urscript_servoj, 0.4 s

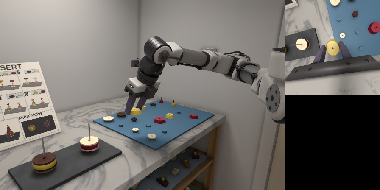R joints 53 93 -76 131 -103 92 75, 676 84 126, 43 2 -90, 5 -100 0, 44. Torso joints 619. Base. Camera 174 530 352, 70 -67 -25, -69 -72 2
servoj([0.9174, 1.6200, -1.3199, 2.2949, -1.8010, 1.6129, 1.3065])
rq_move(152)
set_torso([0.619])
set_base([0.000, 0.000, 0.0000])

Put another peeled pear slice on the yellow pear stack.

servoj([0.6046, 1.6673, -1.3506, 2.1507, -1.8177, 1.6601, 1.4686])
rq_move(154)
set_torso([0.623])
